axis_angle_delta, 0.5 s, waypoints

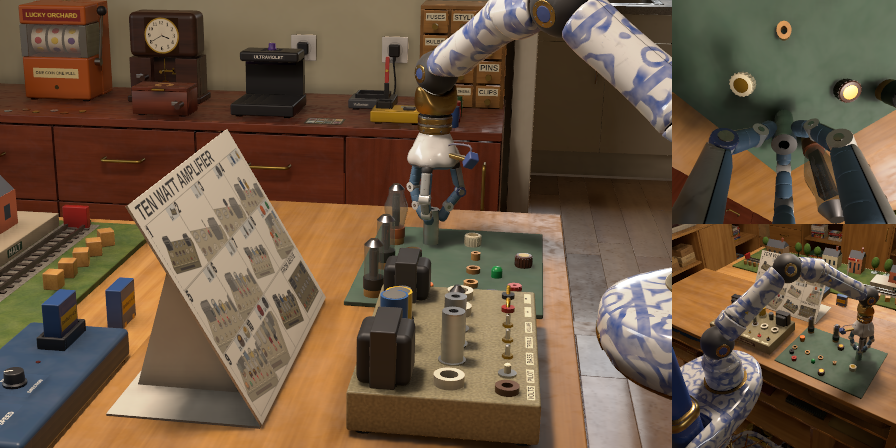R 499 -347 63, 0 0 -100, 94 33 0, 21, tips 0 -18 146, 16 9 147, -17 9 146. Base. Camera 341 1435 594, 17 -94 -30, -98 -18 0

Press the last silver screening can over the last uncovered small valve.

position: -0.1 0.9 2.7; gripper: 0.5; thumb: 0.0 2.6 -1.6; index: -3.4 -1.9 -2.7; middle: 3.4 -1.9 -2.6
base: 0.0 0.0 0.0
